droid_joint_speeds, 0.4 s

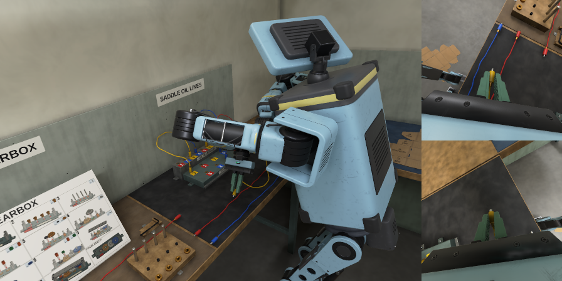R joints 112 26 -120 125 84 -102 23, 323 -225 96, -1 -61 -80, -97 19 -13, 12. L joints 116 20 -122 124 94 -93 24, 294 187 94, -12 55 -83, 98 22 0, 11. Torso joints 470. Base. Camera -239 915 760, 59 -67 -44, -77 -63 -8

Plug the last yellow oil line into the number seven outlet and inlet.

[0.11, 0.19, 0.26, 0.03, 0.17, 0.09, 0.42, 1.00, 0.10, 0.25, 0.27, 0.00, 0.15, 0.17, 0.02, 1.00, 0.000, 0.000, 0.000, 0.000]
